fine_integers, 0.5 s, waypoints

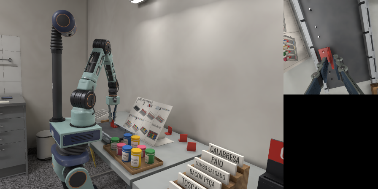R 358 266 959, 1 1 -100, -100 0 -1, 18. Base. Camera -341 -1060 1382, 59 80 -14, 81 -59 5
35813,26564,95850,-22081,22142,-8,1799,0,0,0

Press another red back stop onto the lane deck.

44760,14965,107865,-26622,16451,-100,4000,3,-1,0
